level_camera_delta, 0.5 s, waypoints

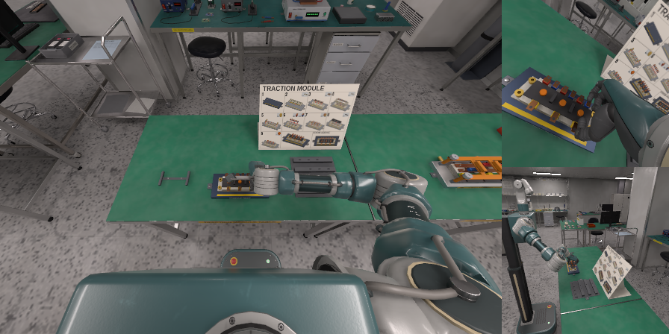R 1 626 298, -13 99 -4, -2 4 100, 23, tips 17 20 107, 17 73 108, 6 43 74, -10 40 66, -21 39 60. Base. Head 0 60. Camera 689, 0 87 50, 100 0 0

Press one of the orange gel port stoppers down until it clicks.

R495502519496499485503t500498500i500502500m500500500r500500500l500500500 B500501500
